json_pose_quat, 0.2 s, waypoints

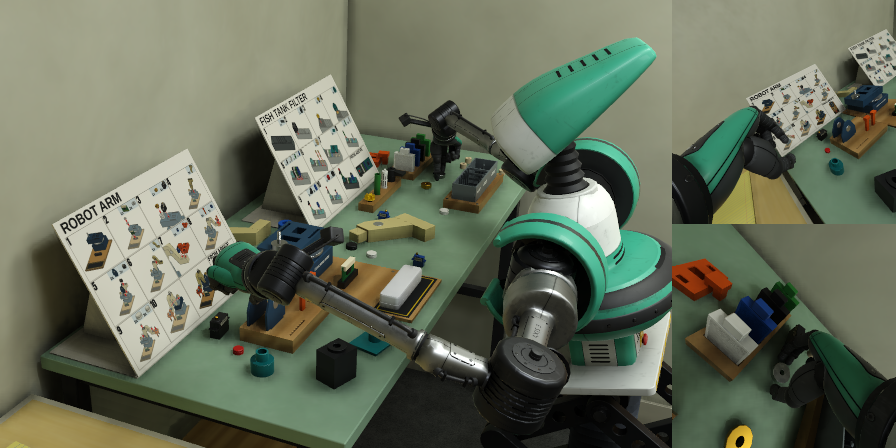R 544 -756 15, 0 -1 -100, 20 -98 1, 40, tips 15 19 124, 24 74 125, 6 75 126, -10 40 66, -22 39 59. L 491 409 235, 26 -46 -85, -86 30 -42, 9, tips 15 -30 124, 15 -64 125, 6 -43 74, -9 -40 66, -21 -39 60. Base. Camera -121 1502 910, 36 -84 -41, -92 -40 2
{"right": {"position": [0.544, -0.756, 0.015], "rotation": [0.007, 0.995, 0.101, -0.001], "gripper": 0.040, "thumb": [0.015, 0.019, 0.124], "index": [0.024, 0.074, 0.125], "middle": [0.006, 0.075, 0.126], "ring": [-0.010, 0.040, 0.066], "little": [-0.022, 0.039, 0.059]}, "left": {"position": [0.491, 0.409, 0.235], "rotation": [0.018, 0.525, -0.807, 0.271], "gripper": 0.009, "thumb": [0.015, -0.030, 0.124], "index": [0.015, -0.064, 0.125], "middle": [0.006, -0.043, 0.074], "ring": [-0.009, -0.040, 0.066], "little": [-0.021, -0.039, 0.060]}, "base": [0.000, 0.000, 0.000]}

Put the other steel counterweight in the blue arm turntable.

{"right": {"position": [0.544, -0.757, 0.014], "rotation": [0.005, 0.994, 0.107, -0.004], "gripper": 0.014, "thumb": [0.015, 0.027, 0.125], "index": [0.024, 0.064, 0.125], "middle": [0.006, 0.063, 0.126], "little": [-0.021, 0.039, 0.059]}, "left": {"position": [0.492, 0.410, 0.236], "rotation": [0.017, 0.528, -0.806, 0.265], "gripper": 0.010, "thumb": [0.015, -0.029, 0.124], "ring": [-0.010, -0.040, 0.066]}}
